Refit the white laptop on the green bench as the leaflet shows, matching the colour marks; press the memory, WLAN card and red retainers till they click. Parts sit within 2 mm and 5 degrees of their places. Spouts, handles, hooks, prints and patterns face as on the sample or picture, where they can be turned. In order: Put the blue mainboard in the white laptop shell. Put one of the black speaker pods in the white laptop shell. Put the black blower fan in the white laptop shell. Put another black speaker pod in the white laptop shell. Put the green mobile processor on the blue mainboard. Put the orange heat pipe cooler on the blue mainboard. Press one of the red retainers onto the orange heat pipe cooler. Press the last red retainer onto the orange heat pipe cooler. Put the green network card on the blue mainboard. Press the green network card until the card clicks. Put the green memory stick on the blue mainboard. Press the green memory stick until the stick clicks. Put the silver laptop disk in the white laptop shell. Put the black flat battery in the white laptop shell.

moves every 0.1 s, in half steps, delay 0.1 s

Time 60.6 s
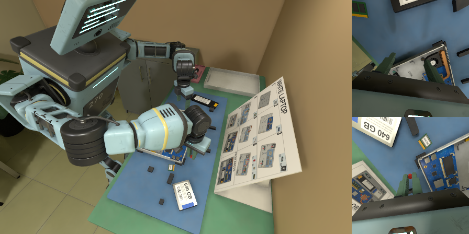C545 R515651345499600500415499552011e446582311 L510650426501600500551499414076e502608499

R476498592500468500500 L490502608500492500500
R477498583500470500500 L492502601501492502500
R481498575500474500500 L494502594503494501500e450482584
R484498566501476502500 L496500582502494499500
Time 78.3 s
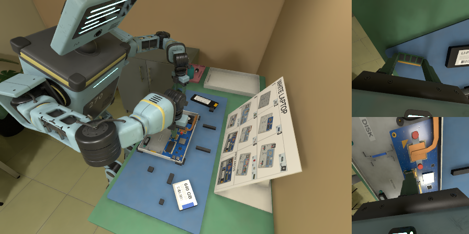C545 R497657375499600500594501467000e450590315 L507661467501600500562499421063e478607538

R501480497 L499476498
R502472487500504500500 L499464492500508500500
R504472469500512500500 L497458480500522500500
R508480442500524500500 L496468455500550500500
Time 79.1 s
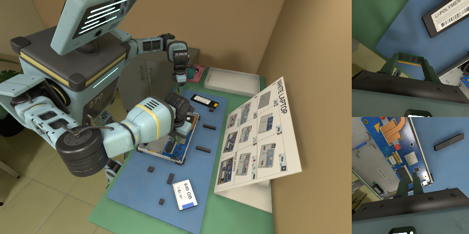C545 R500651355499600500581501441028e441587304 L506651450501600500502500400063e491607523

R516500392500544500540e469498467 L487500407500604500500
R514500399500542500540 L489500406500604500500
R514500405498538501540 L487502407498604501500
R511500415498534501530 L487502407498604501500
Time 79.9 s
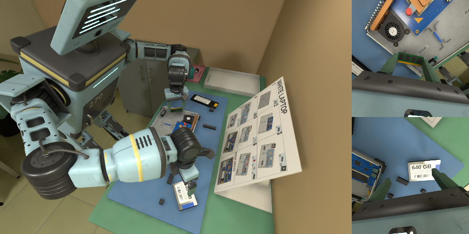C545 R506651317500600501539501408108e432588295 L501652412500600500401500488063e504609488

R506504459498516501500 L490500408500604500500e501492410
R503512478500510500500 L488500409498604501500e496494412
R500518494 L488500409497602499500e491490412
R499512498 L489500412499598498500e486488416
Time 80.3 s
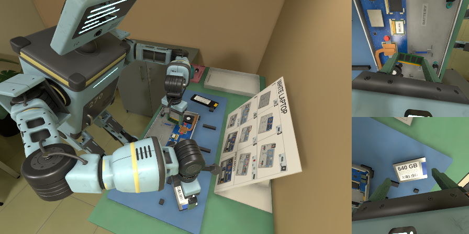C545 R507653309499600501528501404108e432590295 L498651389499600500428499569063e504606463

L489500419499592498500e483490423
L490500427500584500500e480486428
L491500435500576500500
L494500443497566499500
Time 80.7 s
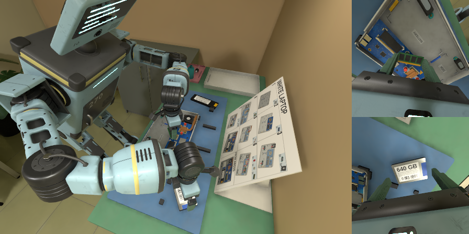C545 R507654309499600500528501404108e432590294 L496652374500600501479499598063e500604450

L494500449497558499500
L495504457500548500500
L496508465500538500500
L498516482499522498500
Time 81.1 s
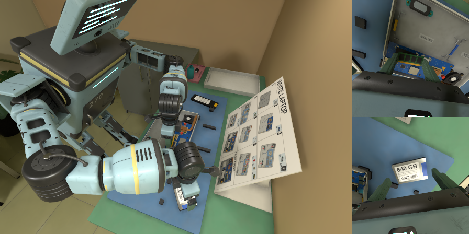C545 R507654309499600500528501404108e432590294 L494652362500600500523500597063e496603439

L500520494
L500514500498502501500
L500506500
hold
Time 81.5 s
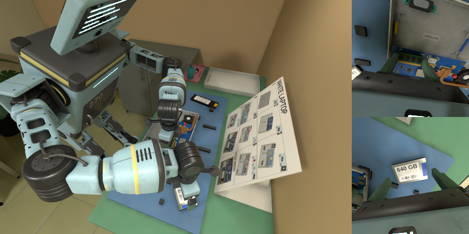C545 R507654309499600500528501404108e432590294 L494655360500600500533500594063e495605437

R500502500
hold
hold
hold
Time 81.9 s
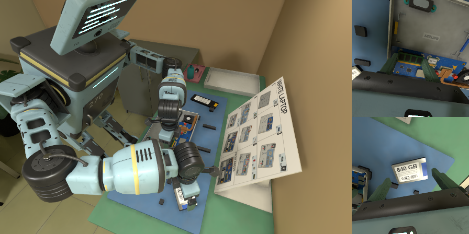C545 R507654309499600500528501404108e432590294 L494655360500600499533501594063e495605437

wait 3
L500502500
L500504500
L500508500
L500510500
L500510500
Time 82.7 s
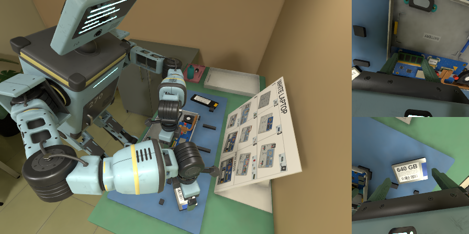C545 R507654309499600500528501404108e432590294 L494657360500600499533501594063e495605437

L500506500
L500504500
hold
hold
L500500500
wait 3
L500500500500500500510
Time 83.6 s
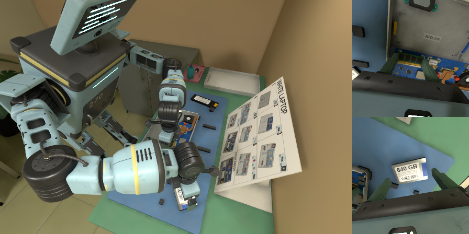C545 R507654309499600500528501404108e432590295 L494657360500600499533500594063e495606437

L500502500500500500505
hold
hold
L500500500500498500500
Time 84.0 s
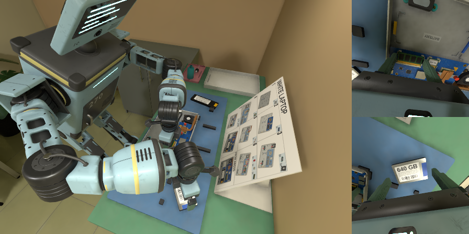C545 R507654309499600500528501404108e432590295 L494657360500600500533500594069e495606437

L500496500
L500490500500498500500
L500486500
L500488500500500500460
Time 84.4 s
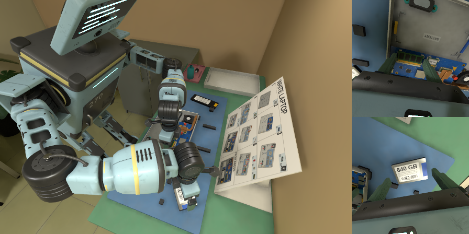C545 R507654309499600500528501404108e432590294 L494656360500600500531500595068e495605437

L499492498
hold
L500504500
L501508502
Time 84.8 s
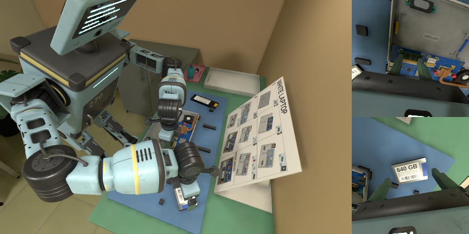C545 R507654309499600500528501404108e432590294 L494655360500600500532500595028e495605437

L500512500
L500516500
L500518500
L500522500
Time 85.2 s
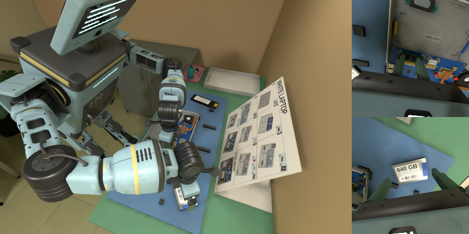C545 R507654309499600500528501404108e432590294 L494657360500600500532500595028e494606437

L500532500
L500538500
L500540500
L500544500
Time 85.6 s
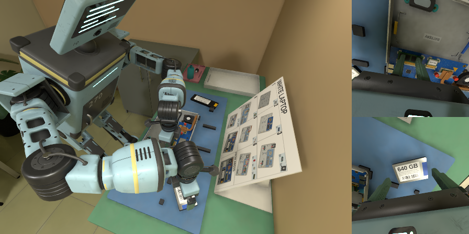C545 R507654309500600500528500404108e432590295 L494657360501600499532500595028e494606437

hold
L500538500
L500526500
L500514500
L500502500
L500494500
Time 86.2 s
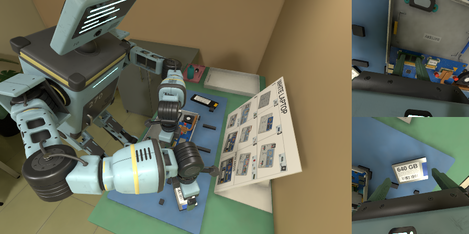C545 R507654309499600500528501404108e432590295 L494657360500600500532500595028e494606437

hold
R500498500
hold
hold
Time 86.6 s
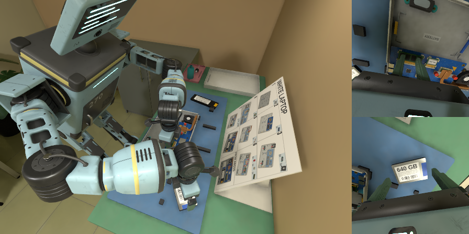C545 R507654309499600500528501404108e432590294 L494656360500600500532500595028e494606437

hold
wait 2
R500514500 L500492500
R502524499 L500484500
R502526499 L500478500
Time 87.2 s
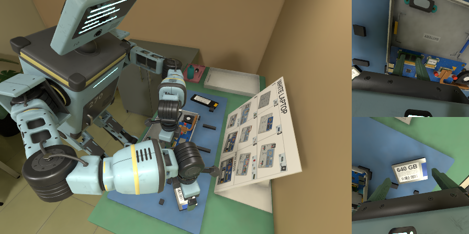C545 R507655309500600500528501404108e432591295 L494656360500600500532500595028e495606437

R500522500 L500474500
R500518500 L500476500
R500512500 L500482500
R500506500 L500490500
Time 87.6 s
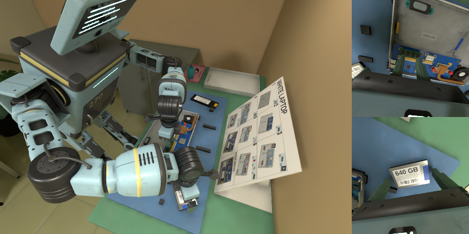C545 R507660309499600501528501404108e432593295 L494650360500600500532500595028e495603437

hold
hold
R500502500500500500478
hold
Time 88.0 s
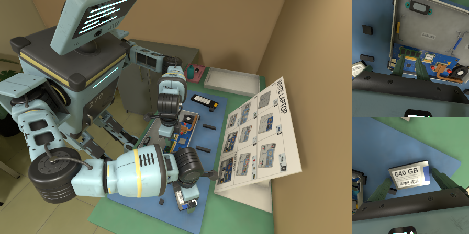C545 R507660309499600501528501404108e432593295 L494649360500600500532500595028e495602437

R500500500
hold
hold
hold
R500490500 L511500519500480500539e511494517
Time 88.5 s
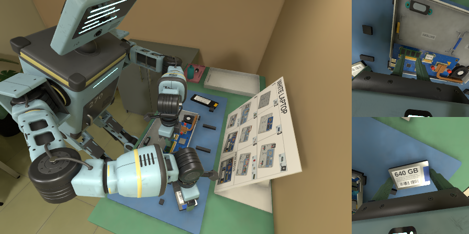C545 R507660309499600501528501404095e432594295 L494649360500600500532500595028e495602436

R500478500 L525500540500458500500
R499462504 L539500565500436500500
R499454515500502500500 L547502583500420500500
R495462544500508500500 L556502595500406500500
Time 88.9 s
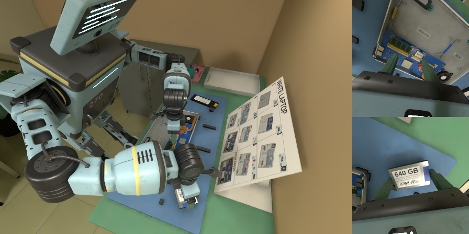C545 R507655309500600500527501404095e432592295 L500649370500600500496500600067e499603444

R490478578498514501500 L560500599500398500500e525506597
R485492599498518501500 L561500603501396502500e519504599
R485498610498520501500 L561500603501396502500e512506598
R484502614500520500500 L561502603500396500500e507508593
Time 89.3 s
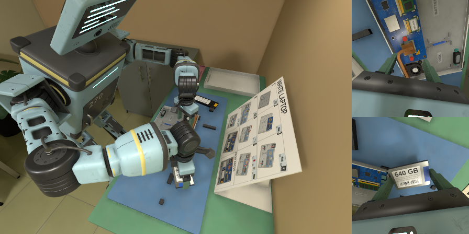C545 R504651330499600499515499401095e435587298 L515649395500600500422500562067e505605471

R484498614500520500500 L563500603502396499500e500504592
R484500612500520500500 L563500603500394500500e495502585
R486500614500520500500 L560500599500396500500e491502580
R484500614498520501500 L557504596500402500500e489504570
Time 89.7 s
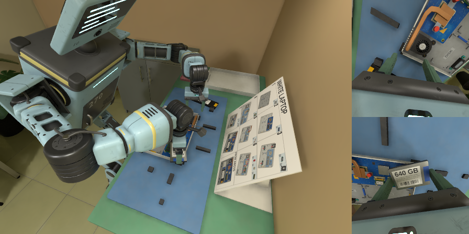C545 R501651351500600498502498400095e440586303 L527649415500600499400500498067e504606485

R484498612498520501500 L555502591502408499500e488502560
R483500611500520500500 L549500582502416499500e487498552
R485502610500520500500 L543500572500426500500e488498543
R487500603498520501500 L537502559500440500500e491498533
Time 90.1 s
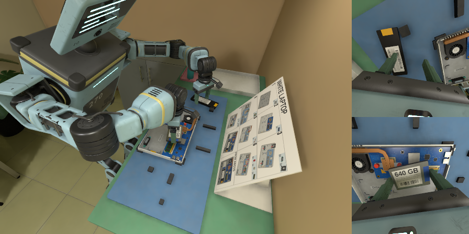C545 R498651376499600497487497401095e449584316 L538650434500600500423500436067e502606499

R488500594498518501500 L530504547500452500500
R487500586500514500500e526494565 L517512528500470500500
R488500577500514500500 L507518512500488500500
R491500567500512500500 L501514504502496499500
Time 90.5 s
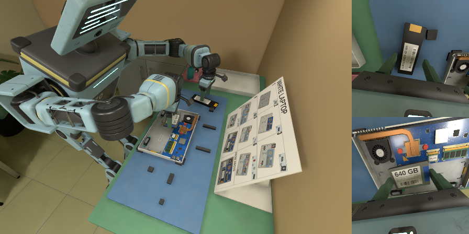C545 R495651396498600496474496403095e456583331 L543651442500600500446500416067e500606505

R493504558500510500500
R494514541500506500500 L499500498
R496524525500504500500
R500526511
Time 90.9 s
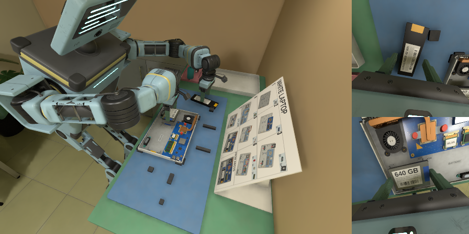C545 R493653407498600496467495406095e460585342 L543653443500600501447501415067e500607505

R501524502
R500514500
hold
hold
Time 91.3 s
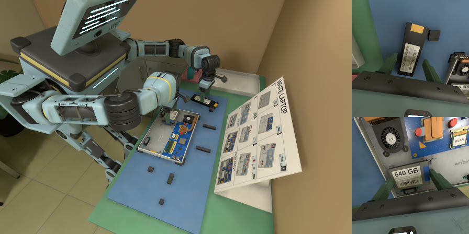C545 R493657408498600496467495406095e460587342 L543653443500600501447501415067e500607505

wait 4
R500502500
R500504500
R500506500
R500510500
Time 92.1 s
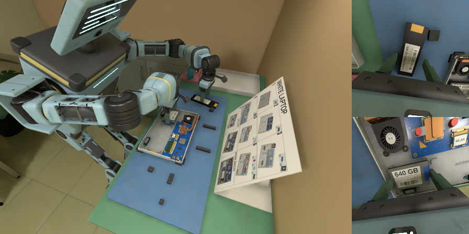C545 R493658408498600496467495406095e460587342 L543653443500600501447501415067e500607505

R500510500
R501506502
R501504504502500499500
R499506503508500497500
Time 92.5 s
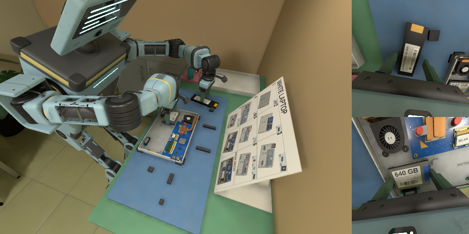C545 R493659408498600496467496406095e460588342 L543652442500600501447501415067e500607505

R498506501509500497500
hold
hold
R501502502500500500510 L501512502
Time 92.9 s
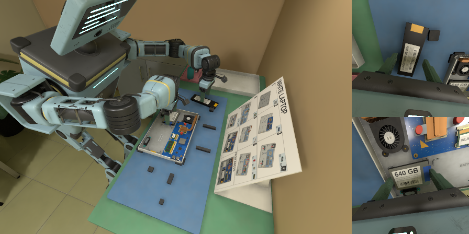C545 R493659408499600500467500406095e460589340 L543653443500600501447501415067e500607505

R501500502500500500505 L502524499
R500492500 L502526499
R500482500 L500522500
R500472500 L500516500
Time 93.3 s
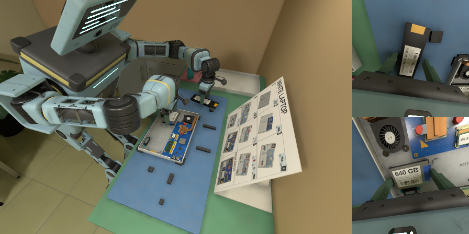C545 R493658408499600500467500406100e460588340 L543657443500600501447501415067e500609505

R500466500 L500512500
R500468500
R500476500
R500488500
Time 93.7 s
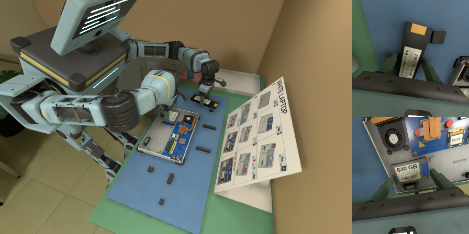C545 R493652408500600500467500406100e459585339 L543659443500600501447501415067e499610505

R500496500
hold
L500500500500500500478
hold
hold
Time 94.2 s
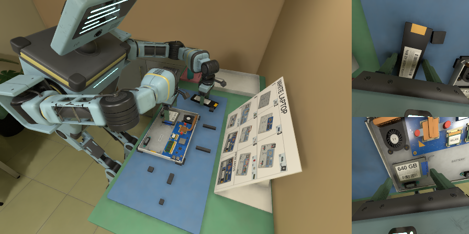C545 R493651408499600500467500406100e459584339 L543659443500600501447501415061e499610505

hold
hold
hold
R493496481 L500490500
R485492459 L500478500
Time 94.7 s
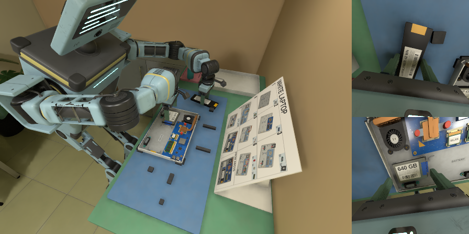C545 R493651408499600500467500406100e459584339 L543659443500600501447501415055e499610505

R476488434 L495462493500504500500
R470484417 L486454484500510500500
R464480402e456478410 L467464461500522500500
R460480396e447478407 L444482440500534500500e504492488
